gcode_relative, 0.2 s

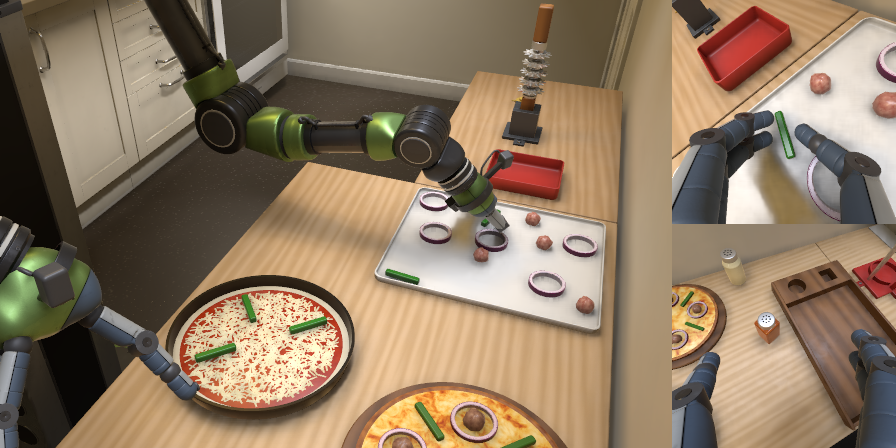R 472 -453 1027, 58 -35 -74, -42 -90 10, 126, tips 0 -75 146, 12 74 147, -12 74 147. L 714 270 831, 31 67 -68, 69 -65 -33, 21, tips 0 20 146, 12 -18 147, -12 -18 146. Base. Camera 741 -688 1439, -26 78 -57, 95 32 0

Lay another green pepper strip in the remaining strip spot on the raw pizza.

T2 G91 G1 X0.3 Y0.2 Z-4.9 A0.0 B0.0 C0.0 S15.1
T2 M100 (thumb) 0.0 -3.5 0.6
T2 M100 (index) 0.0 4.7 0.6
T2 M100 (middle) 0.0 3.9 0.0
